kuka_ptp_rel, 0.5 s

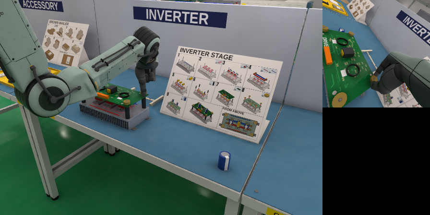R joints 11 7 101 28 -80 -44, 594 12 125, 4 2 -100, 82 57 4, 7, tips 19 37 149, 21 75 150, 8 53 78, -13 50 70. Torso joints 763. Base. Camera -118 -542 517, 74 49 -46, 55 -84 0

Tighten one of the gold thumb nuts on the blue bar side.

PTP_REL {A1 -3.01, A2 -2.99, A3 3.42, A4 -8.62, A5 5.63, A6 14.98}
GRIP(0.0)
SET_thumb({thumb_x 3.6, thumb_y 21.1, thumb_z -13.6})
SET_index({index_x 4.8, index_y -20.2, index_z -14.1})
SET_middle({middle_x 0.0, middle_y 1.0, middle_z -0.9})
SET_ring({ring_x 0.0, ring_y 2.2, ring_z -1.3})
